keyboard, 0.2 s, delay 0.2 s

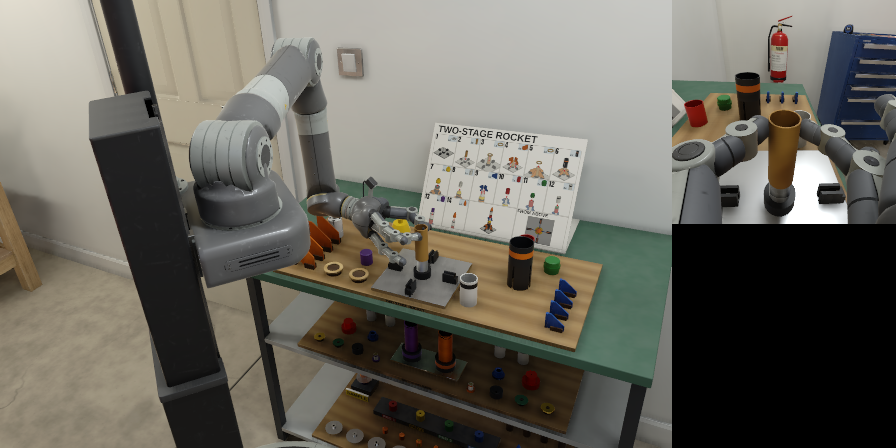R 132 761 1257, 83 10 -55, -55 0 -84, 25, tips 0 -25 175, 30 95 176, 0 23 177, -30 95 176. Base. Camera 912, -4 50 87, 100 9 0

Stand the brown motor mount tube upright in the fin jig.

> f7 s1 x15
